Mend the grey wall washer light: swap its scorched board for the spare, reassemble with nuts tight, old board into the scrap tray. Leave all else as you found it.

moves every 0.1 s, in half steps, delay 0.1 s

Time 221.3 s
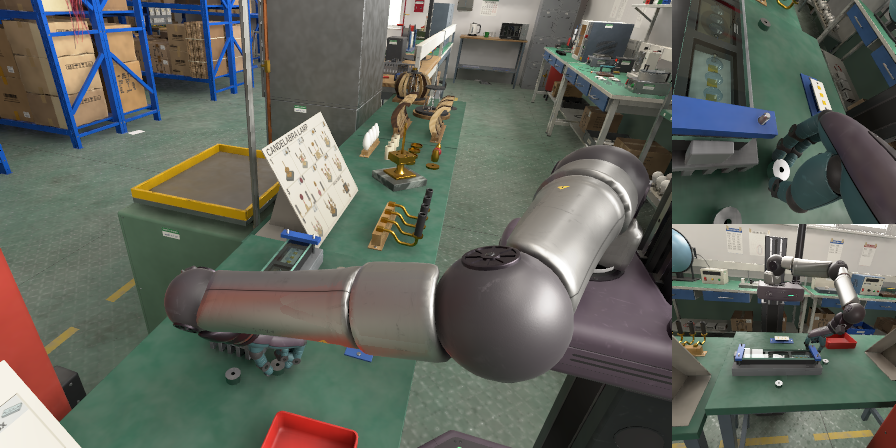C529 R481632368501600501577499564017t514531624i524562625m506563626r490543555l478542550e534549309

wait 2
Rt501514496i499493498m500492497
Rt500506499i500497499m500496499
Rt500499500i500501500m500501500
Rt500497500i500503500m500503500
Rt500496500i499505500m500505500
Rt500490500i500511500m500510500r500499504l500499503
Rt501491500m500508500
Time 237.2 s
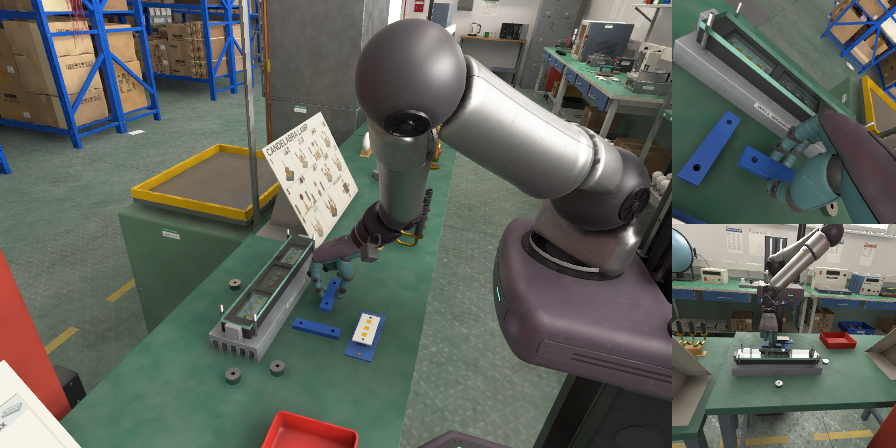C529 R502628411498600501405498531017t515529625i525560626m507562625r490543556l478542551e518513346

hold
hold
hold
Rt503512497i498492498m500496499
Rt501504499i499497499m500499499
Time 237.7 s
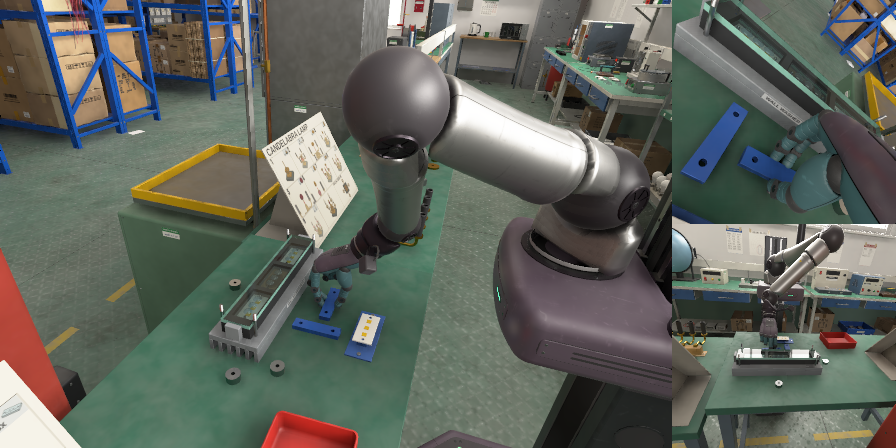C529 R502633410498600501405498531017t514529625i525560626m507562625r490543556l478542551e515518346

Rt500499500i500501500m500501500
Rt500497500i500503500m500503500
Rt500495500i500505500m500505500
Rt501484499i500519498m500517499r500498504l501498502
Rt501471498i499527498m500525500l501497503
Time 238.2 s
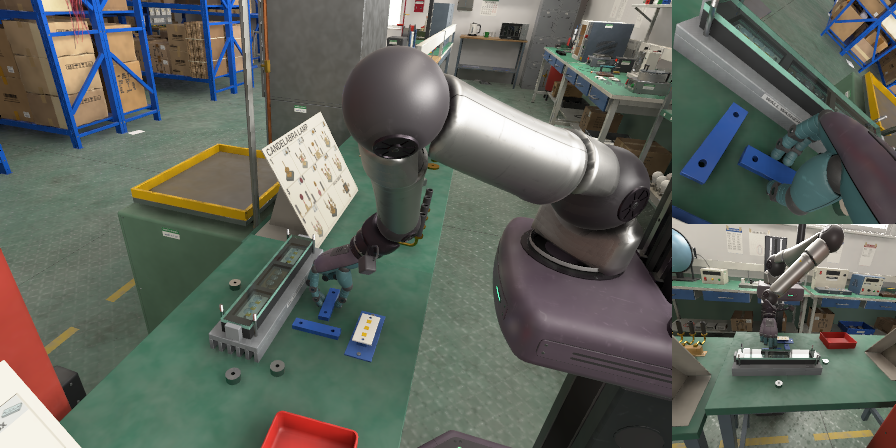C529 R502633410498600501405498531024t514526625i525565626m507566625r490543556l478542551e515518346

Rt501470497i499521499m499519500r500498507l500499504
R504500503t501477497r500500504l500499503
Rt500498500r500500503
Rt500508502r500500502l500500502
Rt499511502r500500502
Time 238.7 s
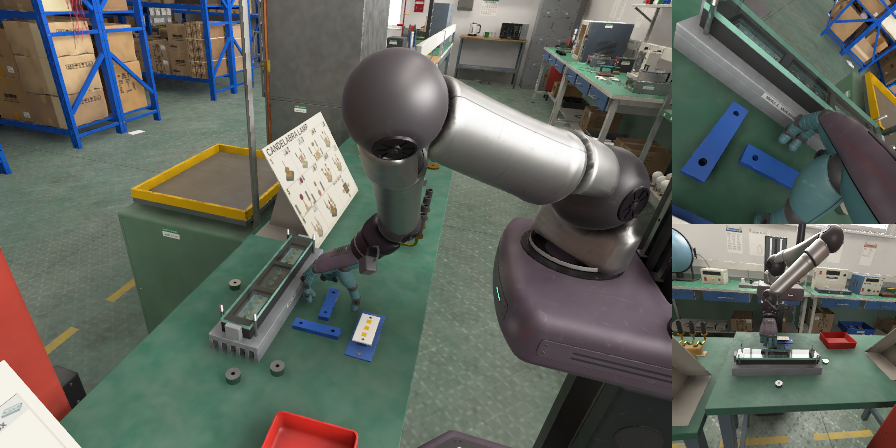C529 R502633410498600501405498531077t515496623i524589625m506588625r490541563l478539556e515519346

Rr500500502l501500502
Rr500500502l501500502
R500496500
R500478500t500501500r500499501l500500502e510482494
R503456501l500500501e522458495
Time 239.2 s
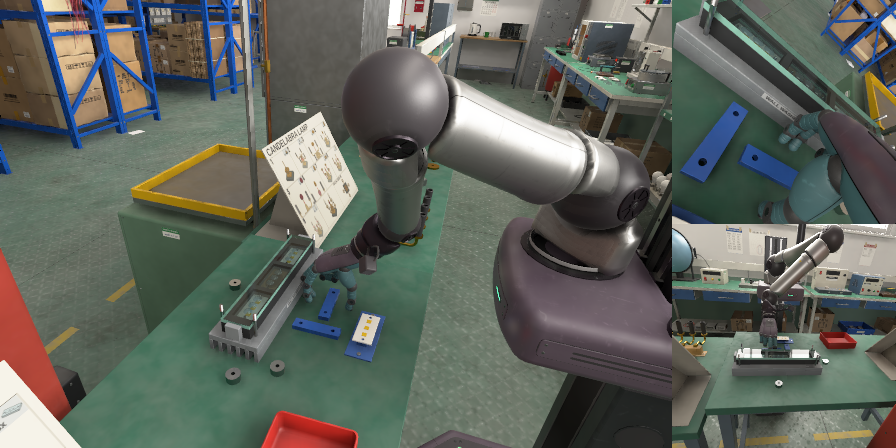C529 R502632410498600501405498531068t515505624i524589625m506588625r490541565l479539559e515519346

R503424501e541424496
R500404500e561396498
R483400498e572388499
R462412498
R430444502
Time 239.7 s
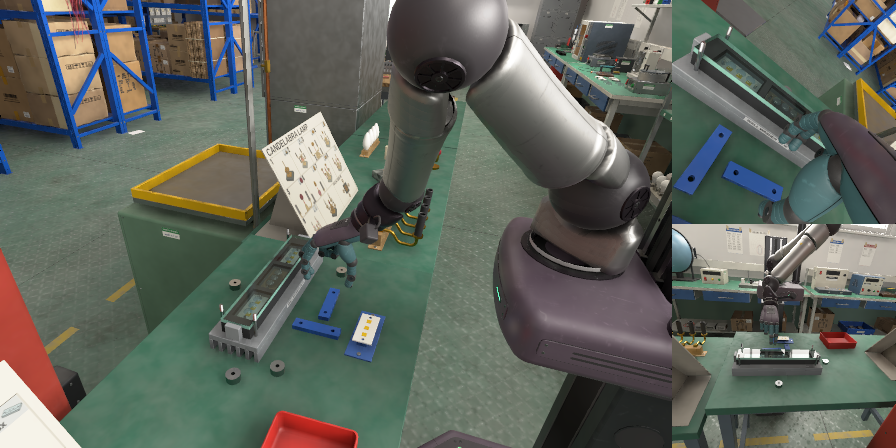C529 R501616410498600501405498531068t515506624i524589625m506588625r490540566l479539559e524503345

R405474507e514478513
R391494514e489504517
R391500522e477516524
R410506523
R435510518
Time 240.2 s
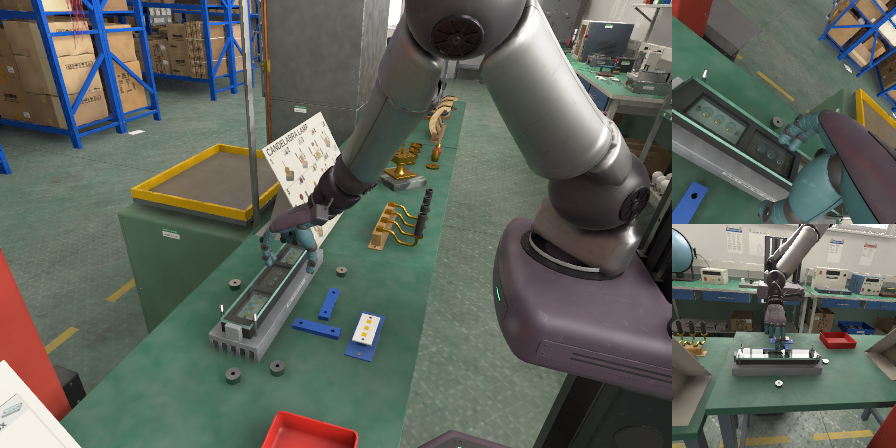C529 R480612412499600501405498531068t515506624i524589625m506588625r490540566l479539559e528496349

R465510510
hold
hold
hold
hold
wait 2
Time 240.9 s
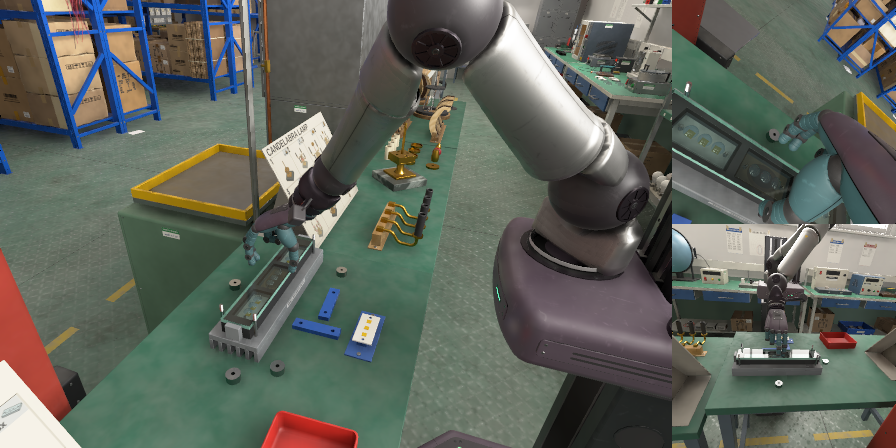C529 R473613414498600501405498531068t515506624i524589625m506588625r490540566l479539559e524499352

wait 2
R502512503
R502524503
R504536503
R504538503
R504538503
R504534503499500503500
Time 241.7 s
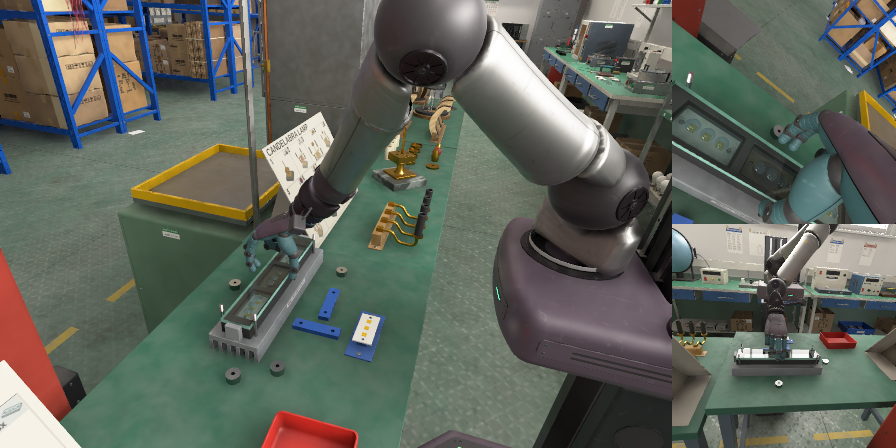C529 R474618414498600501405498531068t515506624i524589625m506588625r490540566l479539559e521503351

R504524503
hold
hold
hold
Rt500505500i500494500m500495500
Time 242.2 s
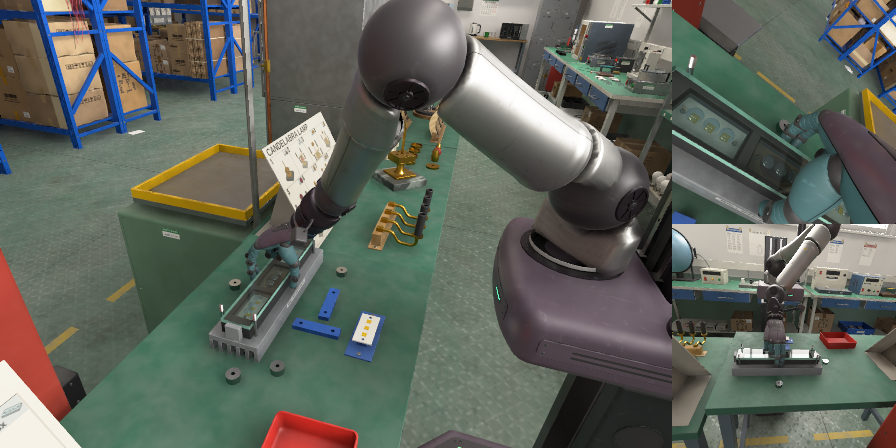C529 R474623415497600501405497531068t515506624i524589625m506588625r490540566l479539559e518508351

hold
Rt500505500i500494500m500495500
Rt500505500i500495500m500495500
Rt500504500i500495500m500495500
Rt500504500i500495500m500495500
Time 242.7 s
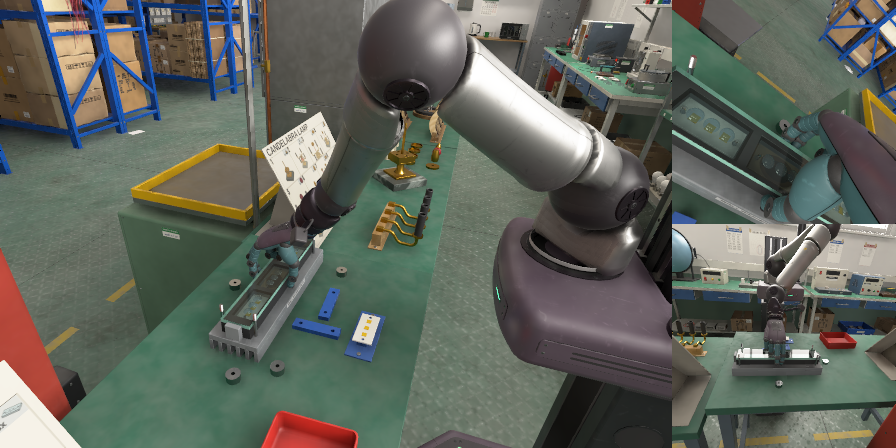C529 R474623415497600501405497531055t515511624i524581625m506581625r490540566l479539559e518508351

Rt500501500i500499500m501500500
R503500501t500509500i499496500m500497500r500500499l500500499
Rt501517498i499493499m500493498r500500497l500500497
Rt501523497i499489499m500490498l501500497
R503498501r500500497
R503484501t502523496i499488498m500488497r500500497l501501498e507490496
R501470502l501501498e514476497
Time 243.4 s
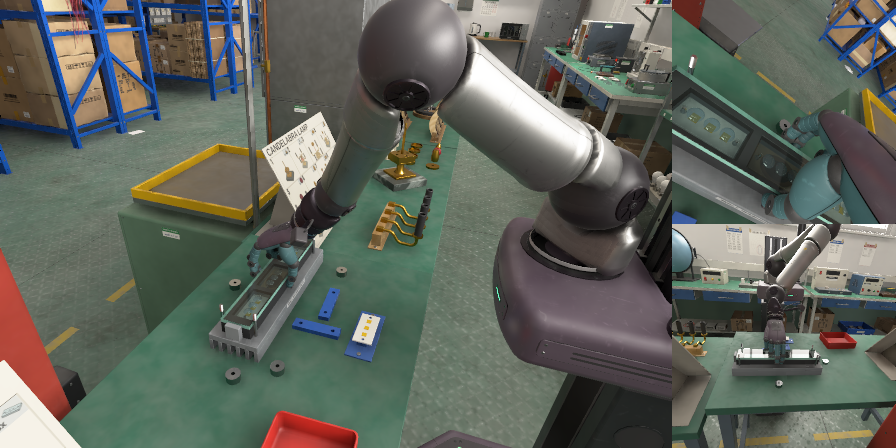C529 R474623415497600501405497531051t515514625i524579625m506580625r490540563l479539557e518508351

R501458502500500500500r500500497l500500498
R503452501m499489498r500500497l500500498
R504450503
R504450503i499488499r500501498l500501498
R501450502
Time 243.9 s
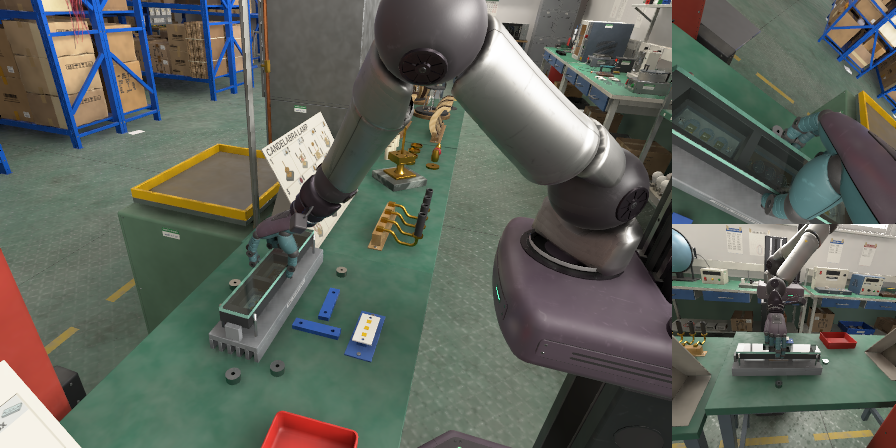C529 R474616414498600501405497531051t515514625i523579625m506579625r490540559l479540553e523501352

R501452502e530462504
R501450502r499501498l500501499
R498448497
R479452479
R460464460r500502499
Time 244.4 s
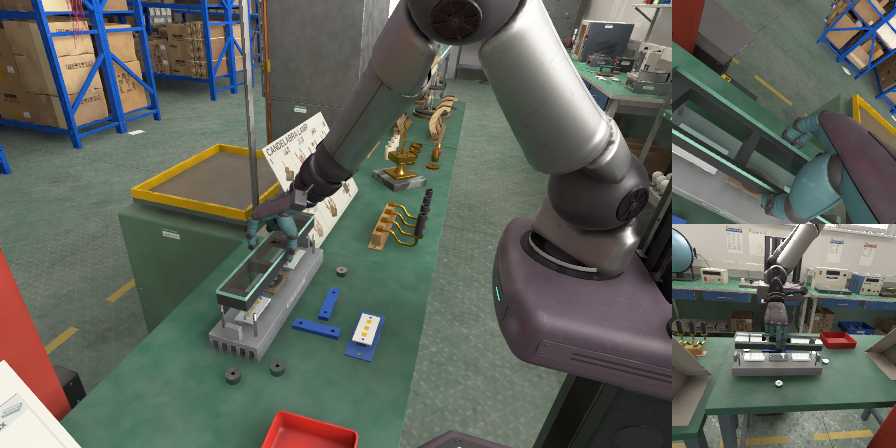C529 R473606414498600501405497531051t515514625i523579626m506579625r490541557l478541552e529492353

R440484442
R430502431e500510475
R425512427
R424516425
R426518424
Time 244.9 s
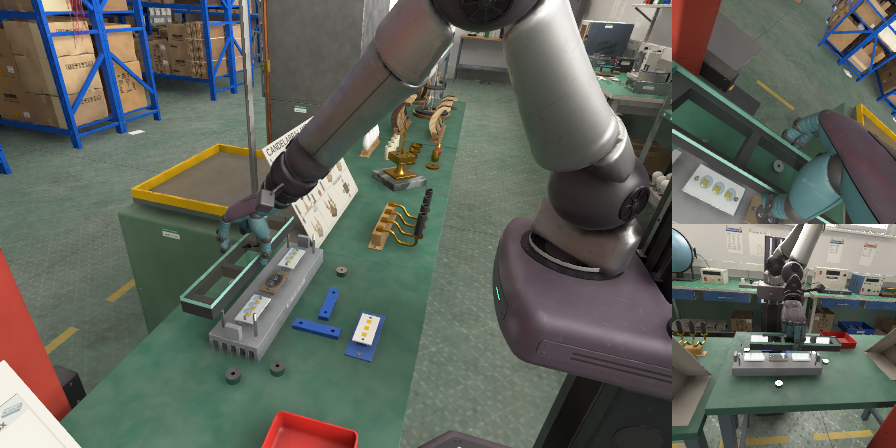C529 R461603403498600501405498531051t515514625i523579626m506579625r490543556l478542551e532491350

R426518424
R424518425e478542464
R424518425
R428526428
R433536432
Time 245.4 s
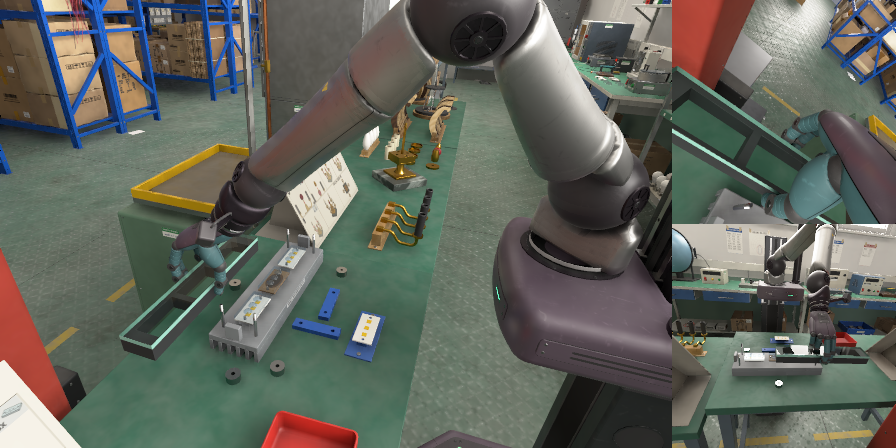C529 R445608387498600501405498531051t515514625i523579626m506579625r490543556l478542551e528498344

R448554447
R464572463
R481584483t500522496
R493586495
R500572500
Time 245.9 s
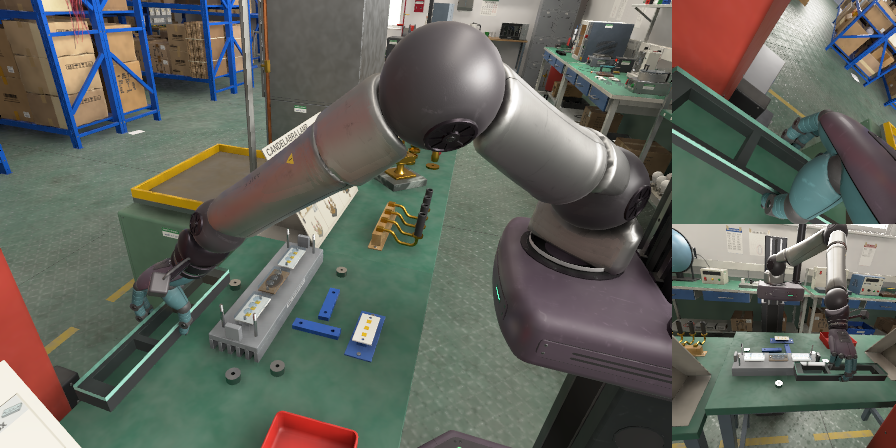C529 R434621376498600501405498531051t515514625i523579626m506579625r490543556l478542551e522514336

R503554501e477522529
R504530500e486512519
R503512501e492506511
Re497502504
hold
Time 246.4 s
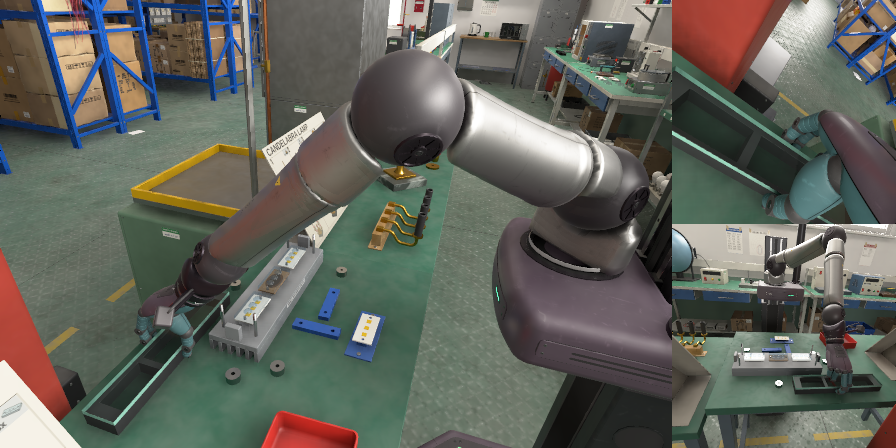C529 R433632375498600501405498531051t514514624i523579626m506579625r490543556l478542551e517518341

hold
R504500503t501517498i500491499m500492498
Rt500506500i500497500m500497500
Rt500499500i500501500m500501500
R505496502t500497500i500503500m500503500
R505478502t500495500i500505500m500505500
R505452502t500492500i500509500m500509500r500498504l500499502
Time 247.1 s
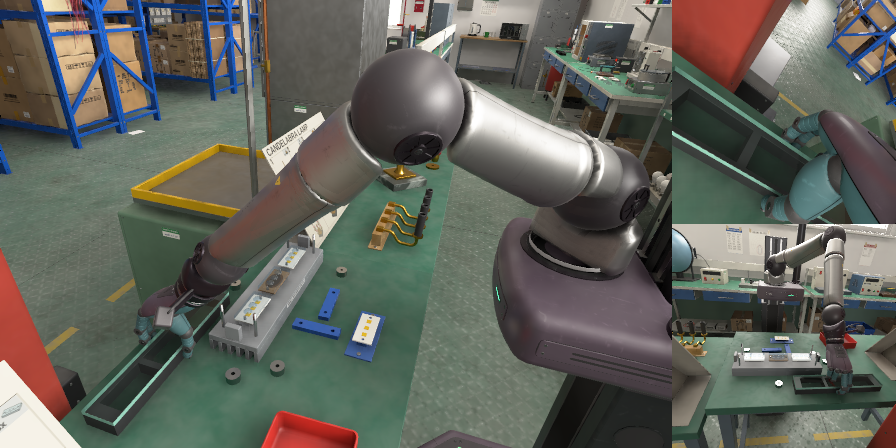C529 R433632375498600501405498531056t514511625i524581626m506582626r490543556l478542551e517518341

R504422503t501495500i500507500m500507500l501498505
R511404503i500504500m500504500r500498507l500499504
R538404511r500500504
R568418520i500499500m500499500r500500504l500500502
R590450530r500500502e544408538
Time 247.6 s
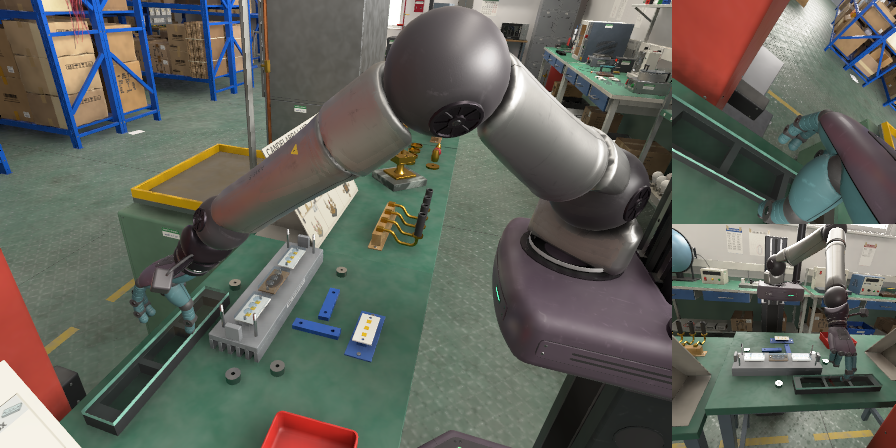C529 R436615376497600501405497531069t515505625i524589626m506589626r490541563l478540556e523510337

R601480538r500500502e537434525
R603502550r500500502l500500502e525470500
R601510567e511500478
R591510589r500499501e495518482
R580512607e478526501
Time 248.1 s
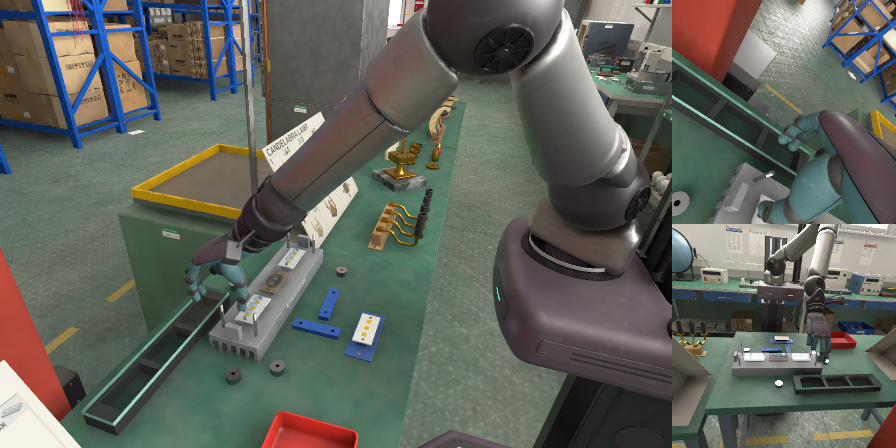C529 R457612386498600501405498531068t515505625i524588626m506588626r490541566l478540559e531498339

R570512614l501499501e467528518
R566512615e459528534
R559510602e462524539
R550510582e467520539
R534506557e477514529
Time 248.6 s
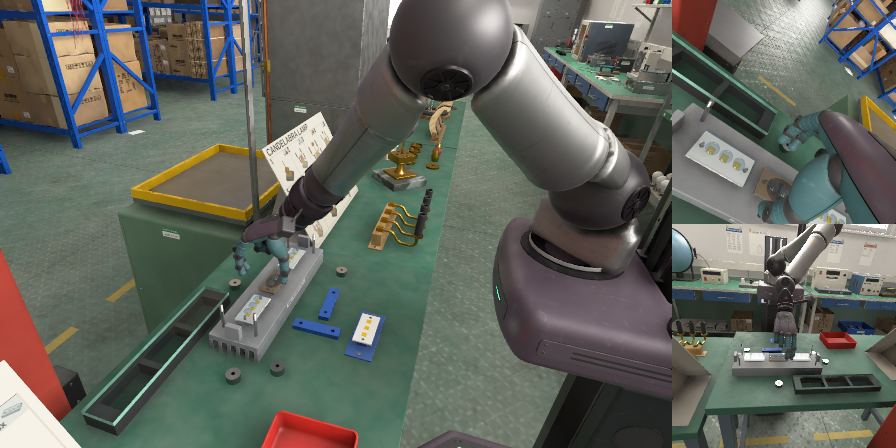C529 R471615409497600501405497531068t515505625i524588626m506588626r490540566l479539560e524504343

hold
R509500511
hold
hold
hold
R501512502t500506500i500494500m500493500
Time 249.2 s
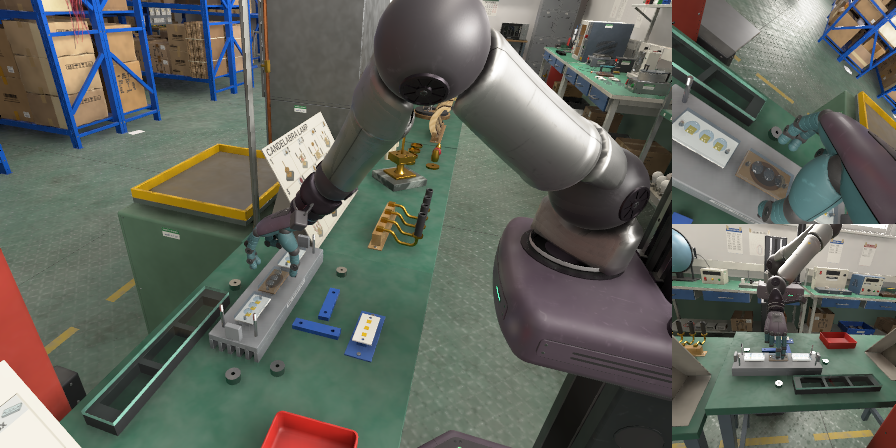C529 R474615414498600501405497531068t515505625i524588626m506588626r490540566l479539560e522506347

R501522502t500501500i500501500m500499500
R503522501t500509500i500497500m500496499r500501499l500500499
R503512501t500503500i500496500m500495500r500501500l500501500
Ri500491500m500495500l500501500
R503502501t500503500i500496500m500495500r500500501l500500501
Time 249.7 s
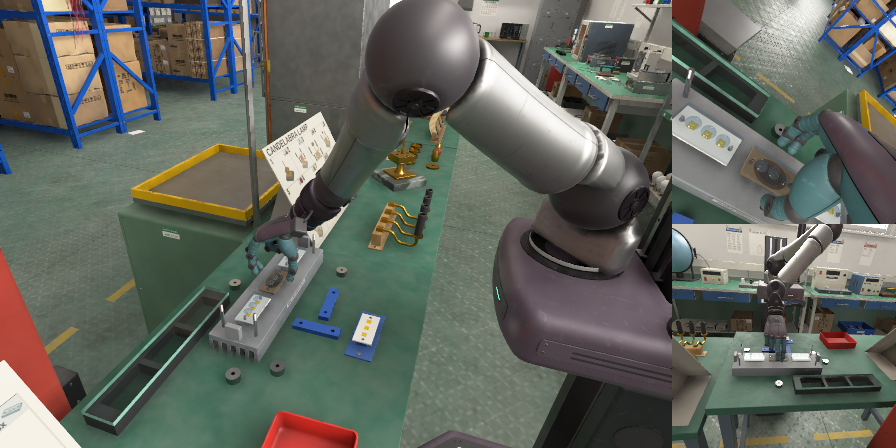C529 R474619414498600501405497531055t515512625i524583626m506582625r490541565l479539559e520508347

R503512501i500496500
R501520502t500503500
R502520503t500503499i500496499m500497499l500500499
Rt500512498i499493499m500493499r500500497l500500497
R503502501t500501500i500501500m501500500r499500500l501500500
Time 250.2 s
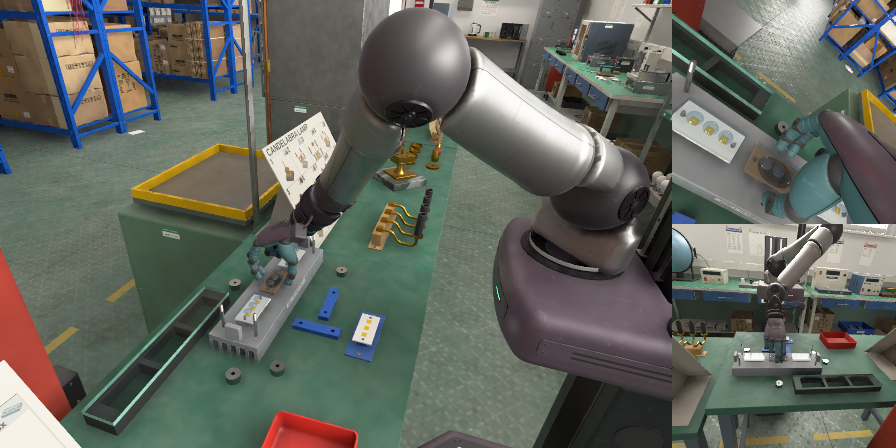C529 R474622414498600501405498531046t515516624i524576625m506577625r490540566l478539560e518511347

Rl500500501
Rm500504501r500500502
Ri500501500
Rt500505500i500495500m500490500
Rt500506500i500489500
Ri500495500m500495500
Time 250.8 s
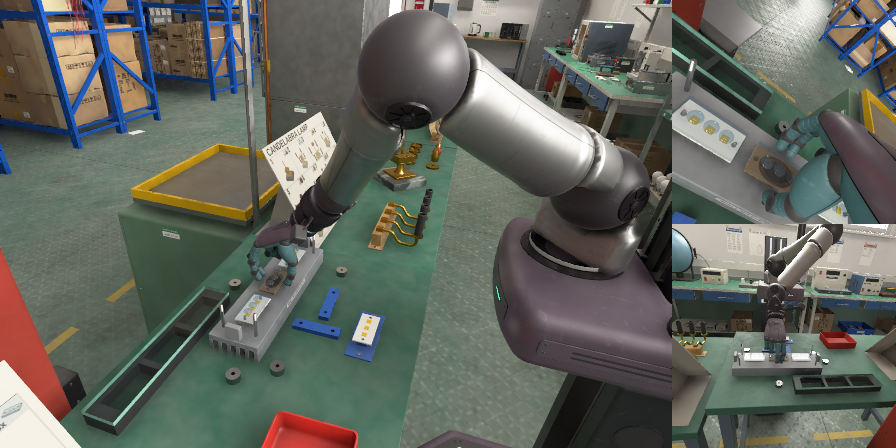C529 R474622414498600501405497531045t515517625i524577626m506576625r490540566l478539560e518511347

Rt500505500i500494500m500499500
Rt500502499i500498499m500498499
Rt500506499i500495499m500495499r500500498l501500499
Rt500510498i499494499m499493498r500500497l501500497
Rt501511498i499494499
R503494501t501512498i499493499m499493498r500500497l501500497
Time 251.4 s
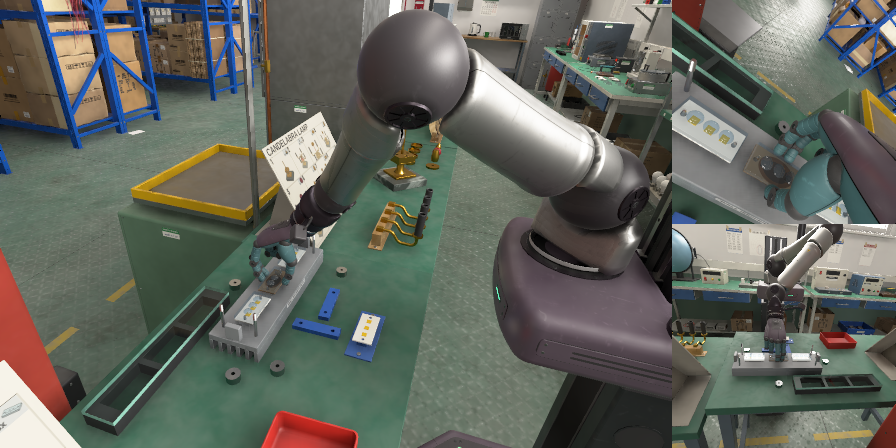C529 R474622414498600501405497531032t515522624i524569625m507569625r490540565l479539559e518511347

R504482503r500500497l501500497
R504472503m500493498
R504466503r500500497l500500498e516474496
R504462500m500494498r500500497l500500498
R510454497
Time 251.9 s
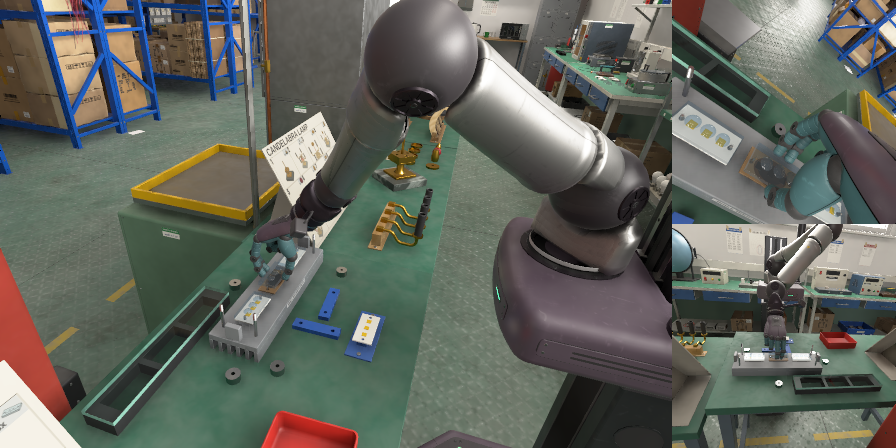C529 R474618415497600501405497531032t515522625i524568626m506568625r490540561l479539555e520508347

R532460492r500501497l500501498
R566478487500498500500
R597508481e512498473
R609534478500496500500e494528469
R606558485500494500500r499501499l500501499e471560477
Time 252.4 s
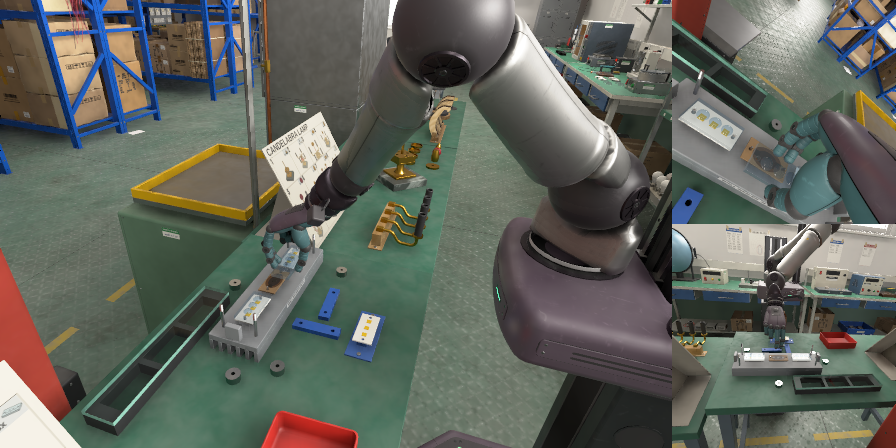C529 R483613412497600501405497531032t515522625i524568626m506568625r490541557l479540552e525502345

R592576493500492500500e452586492
R575582500500492500500e446594505
R555574504500494500500t500512497r500502499e452588513
R536554503e467564511
hold
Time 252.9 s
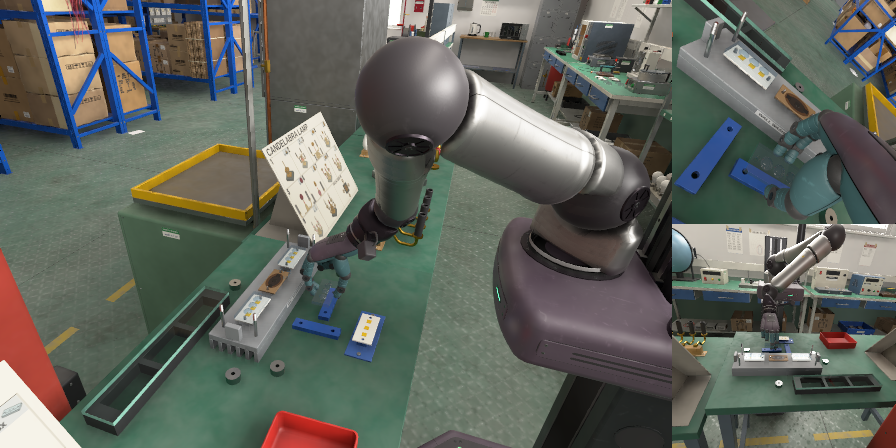C529 R501627410498600501403497526032t515522624i524568626m506568625r490542556l478541551e517518343

R507512501
R504502503
hold
hold
R503500501500498500500t501506499i500497499m500497499
Rt500501500i500499500m500499500
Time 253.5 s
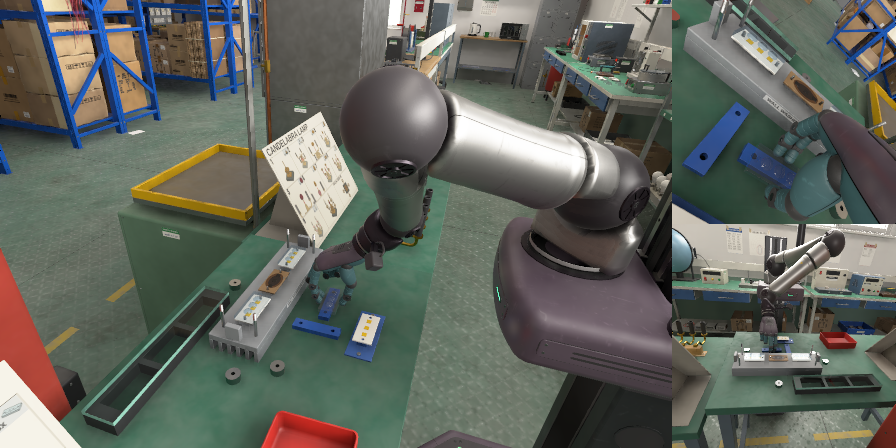C529 R503631410498600501403497525031t515522624i524568626m506568625r490543556l478541551e515522344

Rt500498500i500502500m500502500
R501496502t500496500i500504500m500504500
R501480502t500493500i500510500m500509500r500499502l500499502
R497458502500502500500m500508500r500496503l501497503
R477440499501504502500t500498500i500505500m500505500r500499505l500498505e535434485
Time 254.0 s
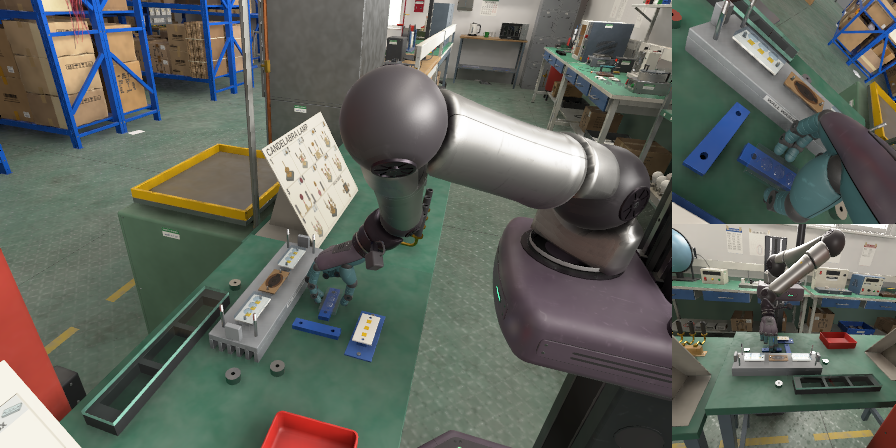C529 R503630410498600501403497525040t515518624i524573626m506573625r490543556l478541551e515521344

R452432497501508502500r500499503e547424481
R425438500500508500500r500501505l500500502e543430487
R406450508500508500500l501500502e531444503
R396466519500506500500e513466516
R397478525r500500502l501500502e498484526
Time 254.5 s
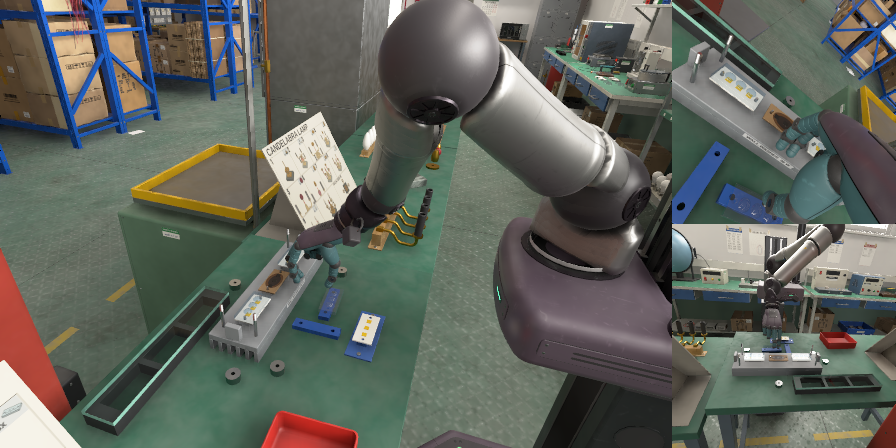C529 R492618410497600501404497529048t515515624i524578626m506578625r490541563l478539556e523507342

R414492522500504500500l500500502e488500525
R436502517
R465504510r500499501
Rl500500501
Rr500499501
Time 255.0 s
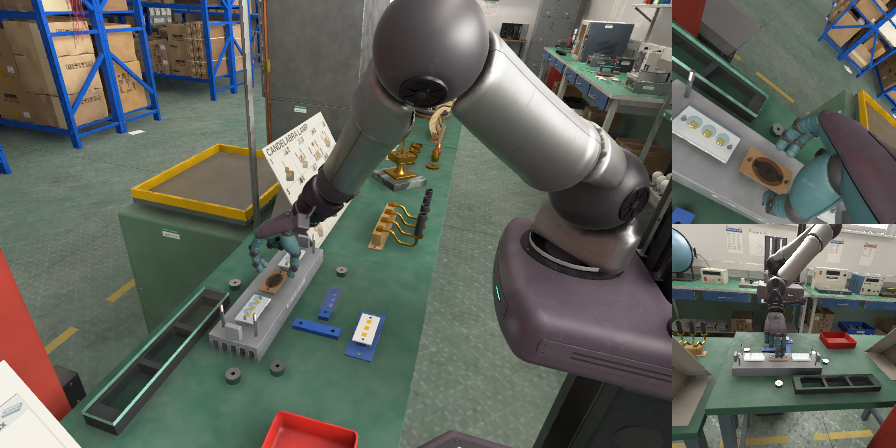C529 R474617414498600501405498531047t515515624i524578626m506578625r490541565l478539559e521506347

hold
hold
R503514501
R503526501
R503536501499500503500
R503534501
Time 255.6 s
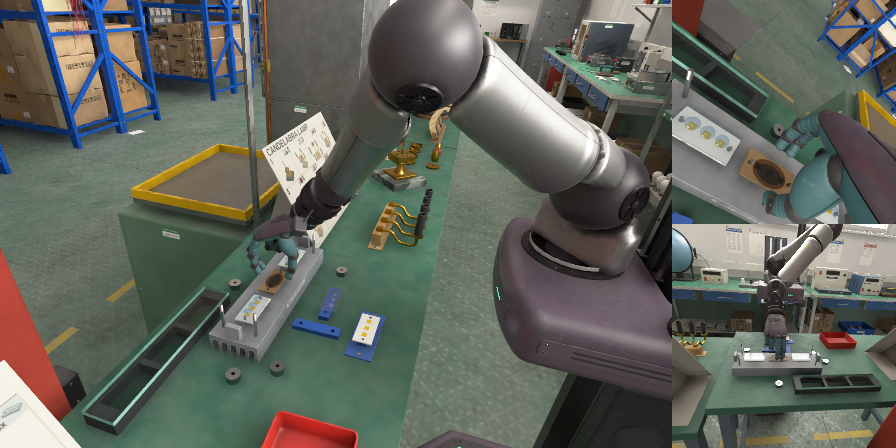C529 R474619414498600501405497532047t515515624i524578626m506578625r490540566l478539560e520508347

R503524501
R503512501
hold
hold
hold
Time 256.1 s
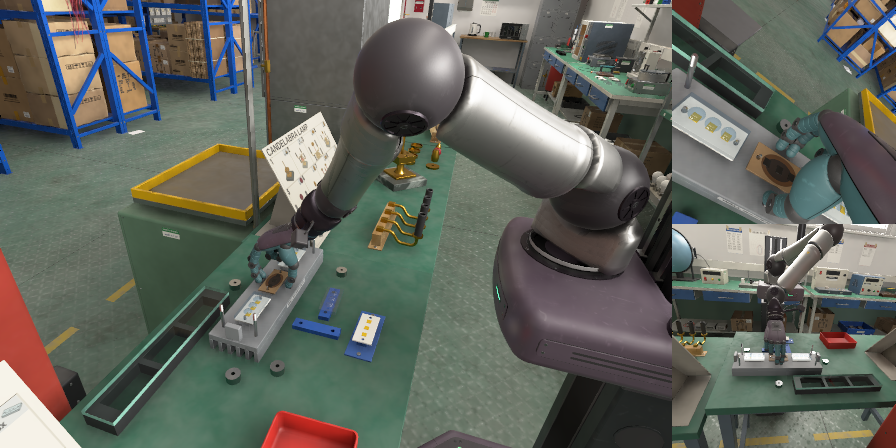C529 R474624414497600501405496531047t515515624i524578626m506578625r490540566l478539560e517513346

Rt500505500i500494500m500495500
hold
Ri500494500m500495500
Rt500504500i500495500m500495500
Rt500504500m500495500
Rt500504500
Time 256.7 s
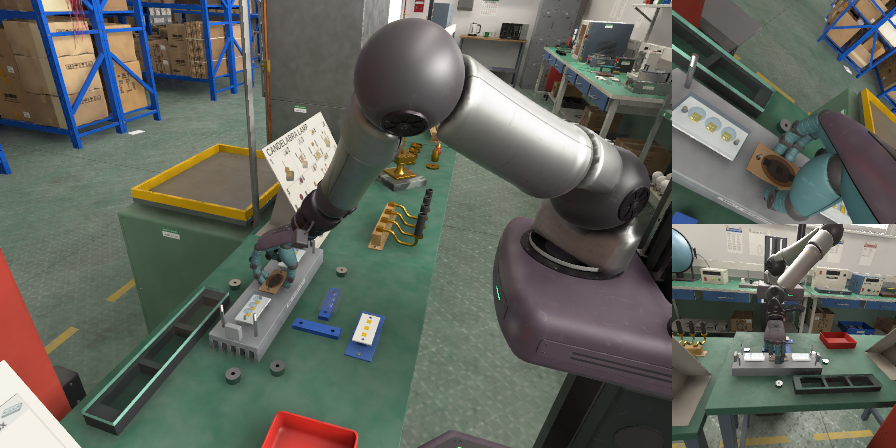C529 R474624414497600501405496532035t515521624i524571626m506571625r490540566l478539560e517513346

Rt501500500m500499500
Rt501504499i499496499m500498499r500500499l501500499
Rt501509498i499494498m500496498r500500497l501500497
Rt500512498i499493498m500494498
R503494501t500511498r500500497
R503482501i500493499r500500497l501500497
R503470501e512478498
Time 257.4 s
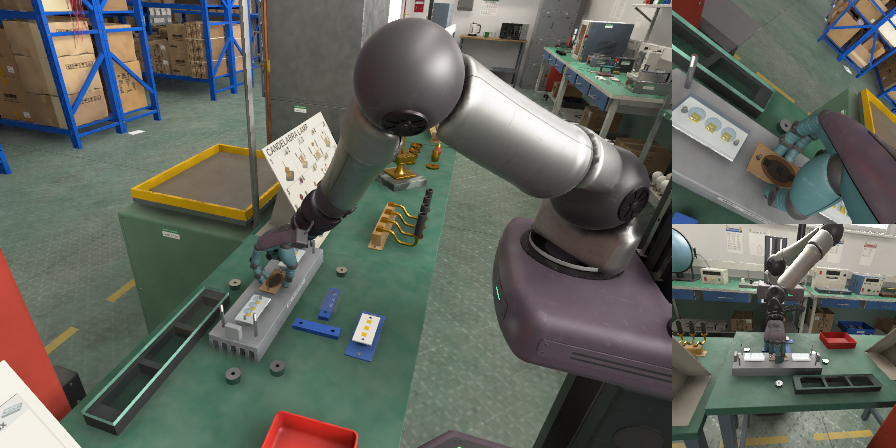C529 R474624414497600501405496531032t515523624i523569625m506570625r490540563l479539557e518513346

R503464501r500500497
R503460501r500500497l500500498
R503454498
R512454475
R523464442500498500500t501511498r500501498l500501499e550456459
